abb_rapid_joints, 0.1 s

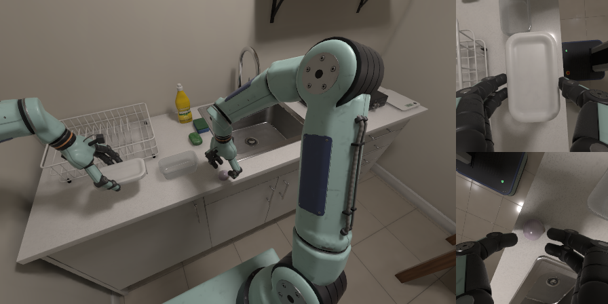R joints -11 23 -6 114 -40 55 -14, 520 -229 954, 1 -1 -100, 93 38 0, 49, tips 0 -37 160, 15 35 161, -15 35 161. L joints -4 26 2 94 -22 71 -14, 592 159 1047, 0 -33 -95, -100 1 0, 92, tips 0 60 176, 15 -55 178, -15 -55 178. Torso joints 495. Camera 44 -33 1583, 64 -29 -71, -41 -91 0
T_ROB_R: MoveAbsJ [-10.6,22.9,-6.4,114.3,-39.6,54.9,-14.2], vmax, fine, tool0;
T_ROB_R: g_MoveTo 48.9;
T_ROB_R: Set_thumb [0.0,-36.6,159.6];
T_ROB_R: Set_index [15.2,34.9,160.8];
T_ROB_R: Set_middle [-15.2,34.8,160.8];
T_ROB_L: MoveAbsJ [-4.0,25.7,1.5,94.0,-21.6,71.3,-14.0], vmax, fine, tool0;
T_ROB_L: g_MoveTo 92.0;
T_ROB_L: Set_thumb [0.0,59.6,176.5];
T_ROB_L: Set_index [15.2,-54.9,177.8];
T_ROB_L: Set_middle [-15.2,-54.9,177.8];
Set_torso [495.0];

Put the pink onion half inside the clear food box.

T_ROB_R: MoveAbsJ [-10.5,23.4,-6.5,114.5,-39.5,54.1,-13.7], vmax, fine, tool0;
T_ROB_R: Set_thumb [0.0,-36.5,159.2];
T_ROB_R: Set_index [15.2,34.8,160.4];
T_ROB_R: Set_middle [-15.2,34.4,160.4];
T_ROB_L: g_MoveTo 77.1;
T_ROB_L: Set_thumb [0.0,42.8,175.6];
T_ROB_L: Set_index [15.2,-40.2,176.8];
T_ROB_L: Set_middle [-15.2,-40.2,176.8];
